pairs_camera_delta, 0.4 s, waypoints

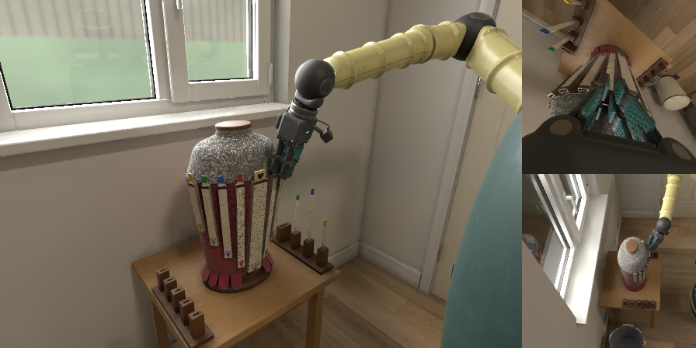R 53 -15 802, -27 82 50, -58 28 -77, 11. Base. Camera 627, 0 -94 -35

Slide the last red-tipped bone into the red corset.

position x=+0 y=+0 z=+0 grip=+15 | base forward=+0 left=+0 turn_left=+0.0
